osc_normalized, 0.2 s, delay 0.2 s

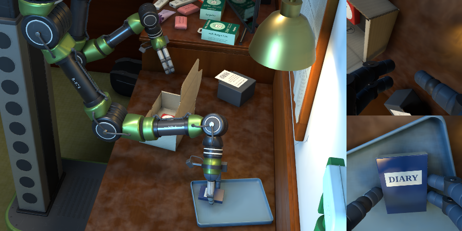R 621 -324 722, 10 0 -99, 6 100 0, 53, tips 0 -35 145, 12 36 146, -12 35 146. L 391 236 813, 46 -45 -76, -12 82 -56, 24, tips 0 21 146, 12 -20 147, -12 -20 146. Base. Camera 606 -1533 1955, -8 79 -61, 99 14 4

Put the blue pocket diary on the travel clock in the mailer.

[-0.012, 0.008, 0.096, 0.000, 0.000, 0.000, 0.47, 0.000, 0.006, -0.003, 0.000, -0.012, -0.007, 0.000, -0.018, -0.007, 0.000, 0.000, 0.000, 0.000, 0.000, 0.000, 0.61, 0.000, 0.000, 0.000, 0.000, 0.000, 0.000, 0.000, 0.000, 0.000, 0.000, 0.000, 0.000]
